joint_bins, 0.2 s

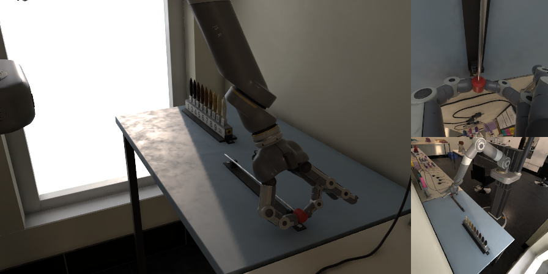R joints 9 58 -14 101 -78 12 63, 615 -304 25, 21 -44 -87, 96 -7 26, 17, tips 0 -23 157, 30 107 170, 0 17 159, -30 106 172. Torso joints 891. Camera 130 -786 500, 43 81 -40, 88 -48 -2

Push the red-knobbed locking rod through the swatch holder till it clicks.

146 117 146 130 139 135 99 3 128 128 128 128 124 130 128 128 128 128 128 128 128
